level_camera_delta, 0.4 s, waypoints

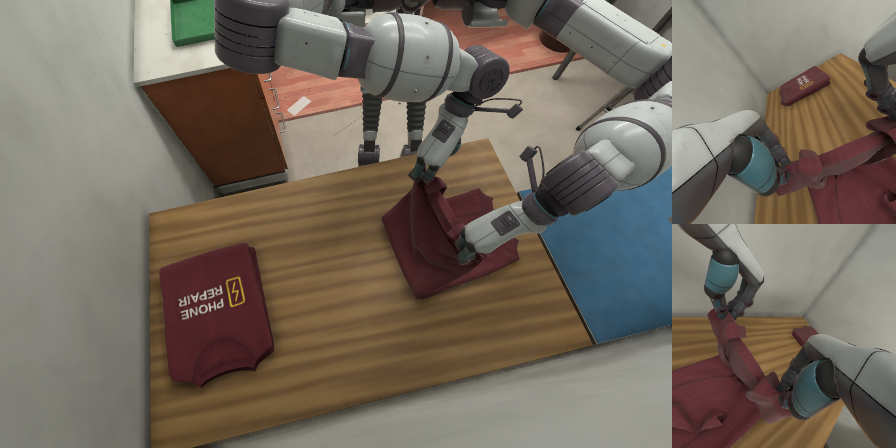R 196 742 454, 0 100 0, -69 0 -73, 0, tips 17 52 151, 27 68 154, 5 69 154. L 267 742 262, 0 100 0, 89 0 45, 0, tips 18 -52 151, 28 -69 154, 6 -67 154. Base. Camera 1801, -4 92 40, 100 5 0

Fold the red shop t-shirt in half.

R562526524500498500500t509531485i502477490m502488495 L563526523500499500500t508468485i501524489m500510495 B500500500
